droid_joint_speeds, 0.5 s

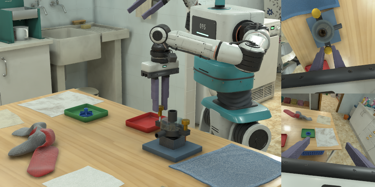R joints 99 124 -36 144 -63 74 19, 300 -361 394, 84 7 -54, 14 -98 10, 128. L joints 85 54 -73 96 -92 103 144, 481 300 148, 0 0 -100, 98 21 0, 27. Torso joints 391. Base. Camera 1131 1721 668, -36 -89 -29, -93 38 -1

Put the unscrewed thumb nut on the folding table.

[0.00, 0.00, 0.00, 0.00, 0.00, 0.00, 0.00, 0.00, 0.08, -0.29, 0.00, -0.21, -0.01, 0.07, -1.06, 0.85, 0.000, 0.000, 0.000, 0.000]
